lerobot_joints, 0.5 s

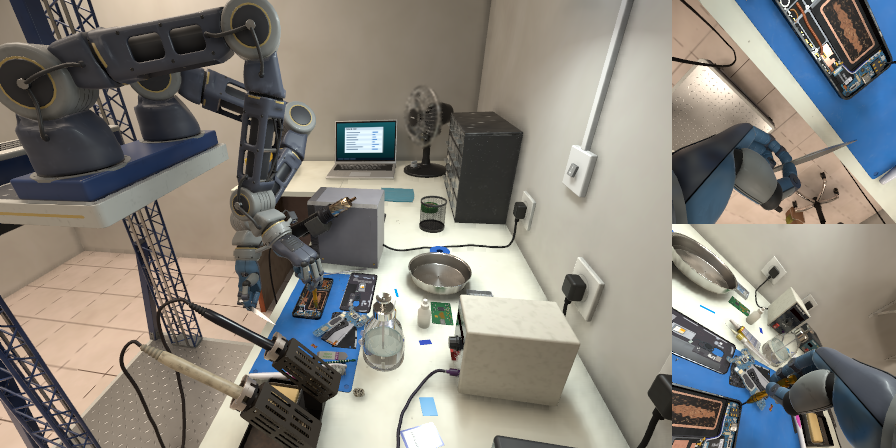R joints -23 75 -5 121 38 -57 18, 624 -99 94, 18 -10 -98, 87 -45 21, 0, tips 20 36 102, 20 49 106, 4 41 103, -9 32 50. L joints 32 111 40 117 19 -31 46, 467 -118 23, 15 -94 -31, 10 -30 95, 0, tips 15 -31 90, 16 -42 92, 6 -37 58, -8 -35 50. Torso joints 724. Camera 813 -630 516, -21 87 -45, 98 20 -6
{"right_j1.pos": -23.1, "right_j2.pos": 74.7, "right_j3.pos": -5.1, "right_j4.pos": 121.3, "right_j5.pos": 38.0, "right_j6.pos": -57.1, "right_j7.pos": 17.6, "right_grip.pos": 0, "right_thumb_x.pos": 19.6, "right_thumb_y.pos": 36.3, "right_thumb_z.pos": 101.6, "right_index_x.pos": 20.2, "right_index_y.pos": 48.7, "right_index_z.pos": 105.7, "right_middle_x.pos": 4.3, "right_middle_y.pos": 40.7, "right_middle_z.pos": 103.0, "right_ring_x.pos": -8.5, "right_ring_y.pos": 32.1, "right_ring_z.pos": 49.6, "left_j1.pos": 32.1, "left_j2.pos": 110.7, "left_j3.pos": 40.4, "left_j4.pos": 116.9, "left_j5.pos": 18.7, "left_j6.pos": -31.3, "left_j7.pos": 45.5, "left_grip.pos": 0, "left_thumb_x.pos": 14.9, "left_thumb_y.pos": -30.9, "left_thumb_z.pos": 90.0, "left_index_x.pos": 16.5, "left_index_y.pos": -42.0, "left_index_z.pos": 91.8, "left_middle_x.pos": 5.7, "left_middle_y.pos": -37.1, "left_middle_z.pos": 57.6, "left_ring_x.pos": -8.4, "left_ring_y.pos": -35.1, "left_ring_z.pos": 50.5, "t1.pos": 723.6}

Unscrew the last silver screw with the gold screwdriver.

{"right_j1.pos": -16.4, "right_j2.pos": 78.8, "right_j3.pos": -20.0, "right_j4.pos": 122.8, "right_j5.pos": -20.0, "right_j6.pos": -73.9, "right_j7.pos": 15.1, "right_grip.pos": 0, "right_thumb_x.pos": 15.5, "right_thumb_y.pos": 40.6, "right_thumb_z.pos": 100.1, "right_index_x.pos": 18.5, "right_index_y.pos": 41.2, "right_index_z.pos": 103.1, "right_middle_x.pos": 4.5, "right_middle_y.pos": 40.8, "right_middle_z.pos": 103.1, "right_ring_x.pos": -8.5, "right_ring_y.pos": 32.0, "right_ring_z.pos": 49.6, "left_j1.pos": 32.1, "left_j2.pos": 110.7, "left_j3.pos": 40.4, "left_j4.pos": 116.9, "left_j5.pos": 18.7, "left_j6.pos": -31.3, "left_j7.pos": 45.5, "left_grip.pos": 0, "left_thumb_x.pos": 15.6, "left_thumb_y.pos": -34.0, "left_thumb_z.pos": 88.6, "left_index_x.pos": 16.9, "left_index_y.pos": -39.0, "left_index_z.pos": 90.1, "left_middle_x.pos": 5.7, "left_middle_y.pos": -37.2, "left_middle_z.pos": 57.6, "left_ring_x.pos": -8.4, "left_ring_y.pos": -35.1, "left_ring_z.pos": 50.4, "t1.pos": 723.5}
